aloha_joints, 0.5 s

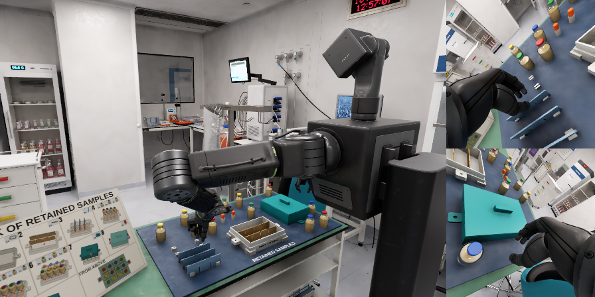R joints 80 71 -110 94 110 -28 -39, 495 -332 1013, 0 1 -100, 71 70 1, 29, tips 13 18 104, 20 60 106, 5 60 105, -8 34 56, -18 33 50. L joints 82 74 -123 121 19 -44 85, 430 305 988, -1 1 -100, -100 1 1, 14, tips 13 -26 104, 20 -53 105, 5 -53 105, -8 -34 55, -18 -33 50. Torso joints 905. Base. Camera -328 695 1515, 82 -53 -22, -54 -84 1
[1.432, 1.289, -2.151, 2.108, 0.329, -0.767, 1.479, 0.18, 0.013, -0.026, 0.104, 0.020, -0.053, 0.105, 0.005, -0.053, 0.105, -0.008, -0.034, 0.055, -0.018, -0.033, 0.050, 1.398, 1.243, -1.921, 1.646, 1.920, -0.483, -0.684, 0.36, 0.013, 0.018, 0.104, 0.020, 0.060, 0.106, 0.005, 0.060, 0.105, -0.008, 0.034, 0.056, -0.018, 0.033, 0.050, 0.905, 0.000, 0.000, 0.000]

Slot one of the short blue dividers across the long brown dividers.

[1.416, 1.328, -2.149, 2.036, 0.329, -0.671, 1.446, 0.18, 0.013, -0.026, 0.104, 0.020, -0.052, 0.105, 0.005, -0.053, 0.105, -0.008, -0.034, 0.054, -0.018, -0.033, 0.050, 1.398, 1.243, -1.921, 1.646, 1.919, -0.483, -0.683, 0.37, 0.013, 0.018, 0.105, 0.020, 0.060, 0.106, 0.005, 0.060, 0.105, -0.009, 0.034, 0.056, -0.018, 0.033, 0.050, 0.905, 0.000, 0.000, 0.000]
